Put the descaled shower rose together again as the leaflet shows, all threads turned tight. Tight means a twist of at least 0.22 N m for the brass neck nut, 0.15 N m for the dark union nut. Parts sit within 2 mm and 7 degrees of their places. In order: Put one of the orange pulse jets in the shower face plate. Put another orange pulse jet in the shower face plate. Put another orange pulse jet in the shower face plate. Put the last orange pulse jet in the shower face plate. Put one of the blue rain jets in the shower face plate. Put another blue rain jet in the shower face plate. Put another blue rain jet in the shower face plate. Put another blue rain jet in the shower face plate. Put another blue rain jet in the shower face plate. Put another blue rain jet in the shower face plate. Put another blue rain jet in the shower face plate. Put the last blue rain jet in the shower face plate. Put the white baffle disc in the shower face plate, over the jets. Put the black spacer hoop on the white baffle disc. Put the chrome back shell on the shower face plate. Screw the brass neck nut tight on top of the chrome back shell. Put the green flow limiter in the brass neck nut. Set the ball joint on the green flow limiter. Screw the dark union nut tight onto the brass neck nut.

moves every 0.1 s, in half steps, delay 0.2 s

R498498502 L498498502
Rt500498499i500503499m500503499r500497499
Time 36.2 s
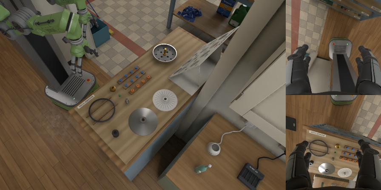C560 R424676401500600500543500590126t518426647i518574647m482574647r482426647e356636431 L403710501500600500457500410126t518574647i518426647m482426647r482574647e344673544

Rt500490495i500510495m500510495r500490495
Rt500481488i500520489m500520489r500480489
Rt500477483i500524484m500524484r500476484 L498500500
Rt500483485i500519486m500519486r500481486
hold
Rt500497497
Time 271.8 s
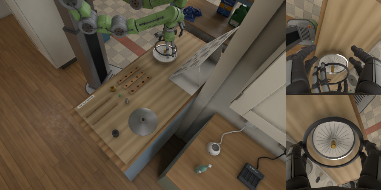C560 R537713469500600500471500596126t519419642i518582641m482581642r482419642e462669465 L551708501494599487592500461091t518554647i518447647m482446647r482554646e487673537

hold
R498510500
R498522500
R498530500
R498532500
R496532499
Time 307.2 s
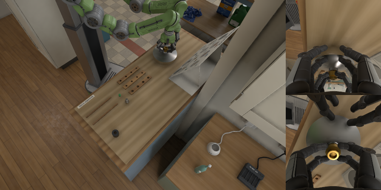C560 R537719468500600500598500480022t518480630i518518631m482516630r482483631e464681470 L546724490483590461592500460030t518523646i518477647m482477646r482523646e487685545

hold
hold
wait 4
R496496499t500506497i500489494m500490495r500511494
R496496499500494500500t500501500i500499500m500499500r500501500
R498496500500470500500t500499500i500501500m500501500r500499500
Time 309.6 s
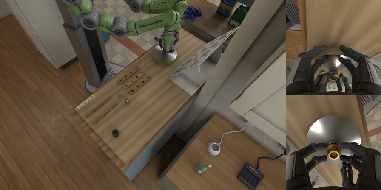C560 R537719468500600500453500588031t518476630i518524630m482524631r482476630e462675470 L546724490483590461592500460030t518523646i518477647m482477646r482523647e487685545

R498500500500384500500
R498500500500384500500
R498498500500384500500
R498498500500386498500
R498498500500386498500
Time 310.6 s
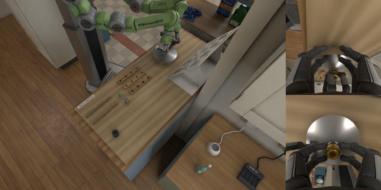C560 R537719468500600500449500414031t518476630i518524630m482524631r482476630e460667470 L546724490483590461592500460030t518523646i518477647m482477646r482523647e487685545

R498500500500448500500
R498498500500480500500 Lr500504501
R498498500
hold
hold
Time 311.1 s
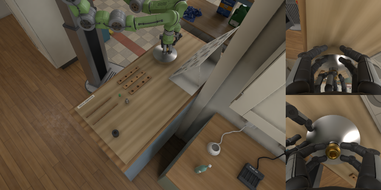C560 R537719468500600500509500400031t518476630i518524630m482524631r482476630e460664470 L546724490483590461592500460030t518523646i518477647m482477646r482523647e487685545

Lr500504502
R498500500t501505500i500495500m500495500r500505500
R498502500
Ri500495500m500495500r500505500
Rt500502500i500495500m500495500r500505500
R498500500500516500500t500497500i500495500m500495500r500505500
R498500500500546500500i500500501m500495500r500502500
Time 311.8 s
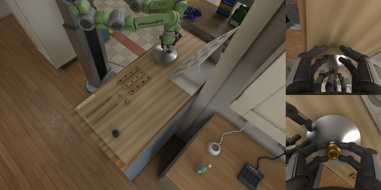C560 R537719468500600500509500400022t519481630i518519630m482519630r482481630e460664470 L546724490483590461592500460030t518523646i518477647m482477646r482523647e487685545

R498500500500576500500t500501499i500497498m500497498r500503498
R498500500500598500500t500508497i500489494m500490494r500511494
R500498500500610500500t500513494i500482489m500483489r500518490 Lr500504501
R500498500500616498500t500512494i500479488m500481488r500520488
R500498500500616498500i500479487
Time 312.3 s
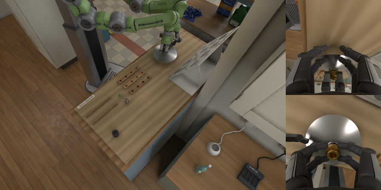C560 R537720468500600500451500413020t519481630i518517631m482516630r482483630e460667470 L546724490484590461592499460030t518523646i518477647m482477646r482523647e487685545

R500498498500616500500
R500498498500616500500
R500498498500616500500
R500498498500616500500
R498498498500616500500 Lr500503501
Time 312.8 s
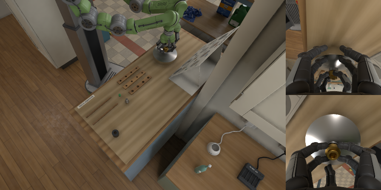C560 R537720469500600500400500500019t519482630i518517631m482516630r482483630e461671470 L546724490483590461592500460030t518523646i518477647m482477646r482524647e487685545

R498498498500616500500
R499498496500616500500
R498498498500616500500
R496498497500616500500
R496498497500616500500
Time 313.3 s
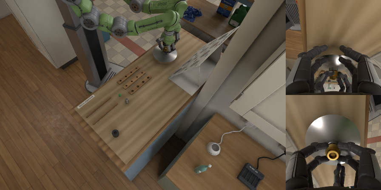C560 R537720469500600500451500587019t519482630i518517631m482516630r482483630e462675470 L546724490483590461592500460030t518523646i518477647m482477646r482523646e487685545

R496498497500616500500
R496498497500616498500
R496498497500616498500
R496498499500616500500 Lr500502501
R496498499500614500500 Lr500502502
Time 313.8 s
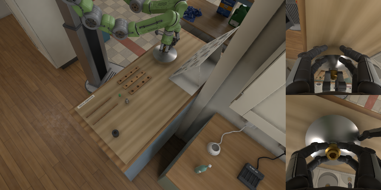C560 R537720468500600499552500586019t519482630i518517631m482516630r482483630e463679470 L546724490483590461592500460030t518523646i518477647m482477646r482524646e487685545

R496498499500616498500
R496498499500616498500
R496498501500610500500 Lr500502501
R496498501500598500500
R498498502500570500500 Lr500501501
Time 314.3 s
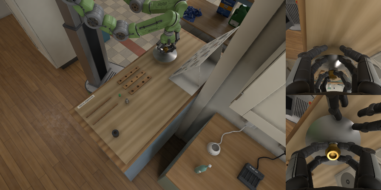C560 R537720468500600500600500498019t519482630i518517631m482516630r482483630e463681470 L546724490484590461592499460030t518523646i518477647m482477646r482524647e487685545

R498496502500534498500
hold
R498498502500500500500
hold
Lr500501500
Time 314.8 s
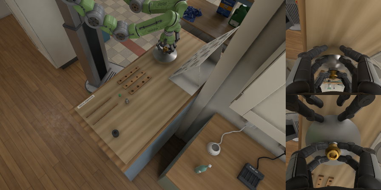C560 R537720468500600500590500457019t519482630i518517631m482516630r482483630e463682470 L546724490484590461592499461030t518523646i518477647m482477646r482523647e487685545

R498496502t499506497i500489495m500490495r500511495
Rt500500499i500499500m500499500r500501500
R498494502500482500500t500499500i500501500m500501500r500499500
R498496502500454500500t500498500i500502500m500502500r500498500 Lr500500501
R498496502500424500500t500497500i500503500m500503500r500497500
R498498500500400500500t500497500i500503500m500503500r500497500
R498498500500388500500t500496500i500505499m500507499r500495499
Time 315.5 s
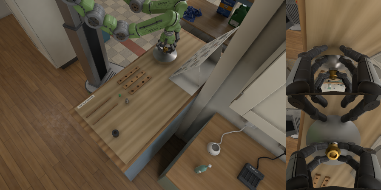C560 R537720468500600500596500471022t519481630i518518631m482517631r482481631e464682470 L546724490484590461592500460030t518523646i518477647m482477646r482524647e487685545

R498500500500384500500m500506500
R496500499500384500500i500503500m500504500r500497500 Lr500499500
R496498499500384500500r500499500
R498498498500386500500
R498498500500384500500t499500501
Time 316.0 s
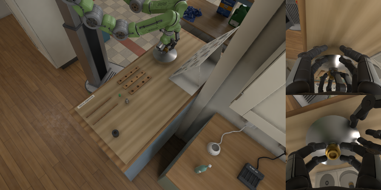C560 R537720468500600500577500564032t519476630i518524630m482524631r482476630e463680470 L546724490484590461592499460030t518523646i518477647m482477646r482524647e487685545

R498498500500384500500
R496498499500384500500
R496498499500386500500
R496500499500386500500 Lr500499500
R498498500500384500500
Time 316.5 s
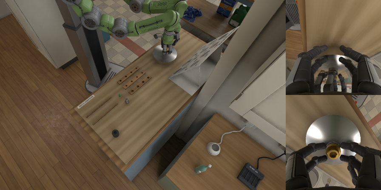C560 R537719468500600500482500598032t518476631i518524631m482524631r482476630e462677470 L546724490484590461592499460030t518523646i518477647m482477646r482524647e487685545

R498500500500384500500 Lr500498500
R498498500500384500500
R498498500500386500500
R498498500500386498500
R498498500500384498500
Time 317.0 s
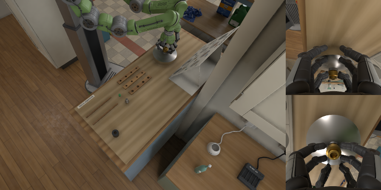C560 R537719468500600500406500533032t518476631i518524631m482524631r482476630e461673470 L546724490484590461592500460030t518523646i518477647m482477646r482524646e487685545

R496500499500384500500
R498498500500384500500
R498498500500384500500
R498498498500386500500 Lr500497501
R496500499500392500500
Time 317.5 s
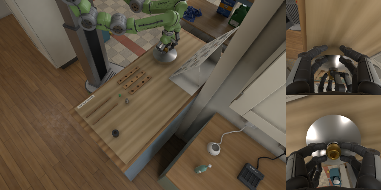C560 R537719468500600500418500442032t518476631i518524631m482524631r482476630e461669470 L546724490484590461592500460030t518523646i518477647m482477646r482524646e487685545

R498498500500402500500
R498498500500428500500
R498498500500466500500 Lr500498500
hold
hold
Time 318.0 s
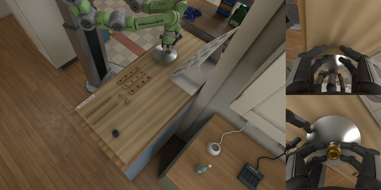C560 R537719468500600500505500400032t518476631i518524631m482524631r482476630e460665470 L546724490484590461592499461030t518523646i518477647m482477646r482523647e487685545

R496500497t500503500i500497500m500497500r500503500
Rt500505500i500495500m500495500r500505500 Lr500498499
Rt500505500i500495500m500495500
R498498500500504498500i500495500m500495500r500505500
R498500500500530498500t500502500i500495500m500495500r500505500
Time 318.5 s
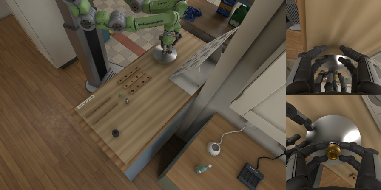C560 R537720468500600500508500400026t518479631i518521631m482521631r482479630e460665470 L546724490484590461592499461030t518523646i518477647m482477646r482522647e487685545

R498500500500560500500t500497500i500495500m500495500r500502500 Lr500499500
R498500500500588500500t500499499i500499499m500499499
R498500500500606500500t500504497i500492496m500492496r500508496
R498500500500614500500t500511494i500485491m500485491r500516491 Lr500500501
R498498500500616500500t500513493i500480487m500480487r500521487 Lm500499501
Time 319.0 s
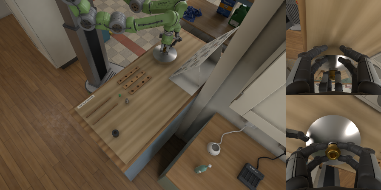C560 R537720468500600500460500408021t518480630i518517631m482517631r482482631e460667470 L546724490483590461592500460030t518523646i518477647m482478646r482522646e487685545

R498498500500616500500m500480488r500521488
R498498500500616500500 Lr500501501
R498498500500616500500
R498498498500616500500
R498498498500616500500 Lr500502500
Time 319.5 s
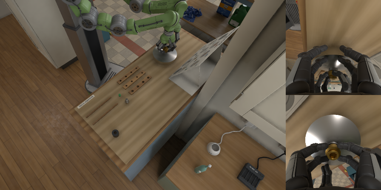C560 R537720468500600500401500489020t518481630i518517631m482517631r482482631e461672470 L546724490483590461592500460030t518523646i518477647m482478647r482522647e487684545

R498498498500616500500 Lm500498500
R498498498500616500500
R498498498500616500500
R498498498500616500500 Lr500502501
R498498498500616500500
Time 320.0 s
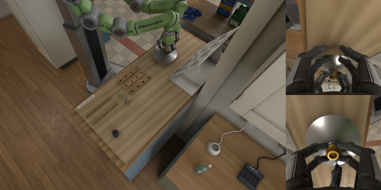C560 R537720468500600500442500581020t518481630i518517631m482517631r482482631e462676470 L546724490483590461592500460030t518523646i518477647m482478646r482522646e487684545

R498498498500616500500
R498498498500616500500
R498498498500616500500 Lm500498501r500503501
R496498497500614500500
R496498497500614500500
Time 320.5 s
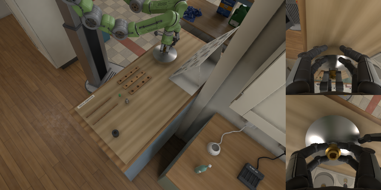C560 R537720468500600500542500591020t518481630i518517631m482517631r482482631e463679470 L546724490483590461592500460030t518523646i518477647m482477646r482522646e487685545

R496498497500616500500 Lr500503502
R496498497500616500500
R496498499500614500500
R496498499500604498500 Lr500504501
R496498499500588498500
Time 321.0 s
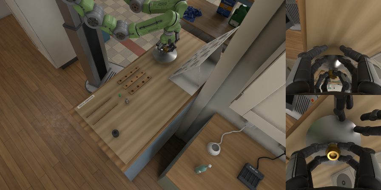C560 R537720468500600500600500508020t518481630i518517631m482517631r482482631e463681470 L546724490483590461592500460030t518523646i518477647m482476647r482522647e487684545

R496498499500552500500
R496498499500520500500 Lm500499500
Lm500500501
Lm500500501r500505501
Rt500509495i500484491m500484491r500516491 Lm500500501
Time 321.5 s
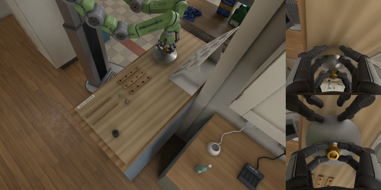C560 R537720468500600500590500457020t518481630i518517631m482517631r482482631e464682470 L546724490483590461592500460030t518523646i518477647m482476647r482522646e487684545

Rt500503499i500494498m500494498r500506498 Lm500500499
R498496500500494500500t500499500i500501500m500501500r500499500 Lm500500499
R496496499500468500500t500498500
R496496499500438500500t500497500i500502500m500503500r500498500
R498498500500410500500t500497500i500503500m500503500r500498500
R498498500500392500500t500496500i500506500m500506500r500495500 Lr500502501
R498500500500384500500i500505499
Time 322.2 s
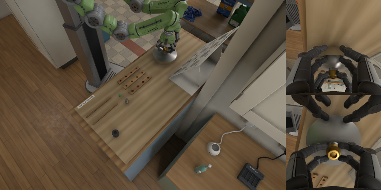C560 R537720468500600500598500479024t518479630i518519631m482519631r482481631e463682470 L546724490483590461592500460030t518523646i518477647m482477646r482524646e487685545

R498500500500382500500 Lr500502502
R498498498500382500500m500501500
R496498499500382500500
R498498500500382500500 Lr500502501
R498500500500382500500
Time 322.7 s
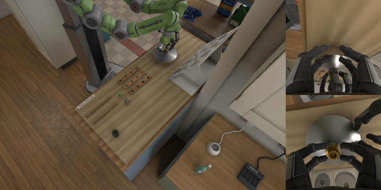C560 R537720468500600500568500573033t518475630i518524630m482524631r482476631e463680470 L546724490484590461592500460030t518523646i518477647m482477646r482524647e487685545

R498498498500382500500
R496498499500382500500
R498498500498384500500
R498500500500384500500 Lr500501501
R498498500500382500500
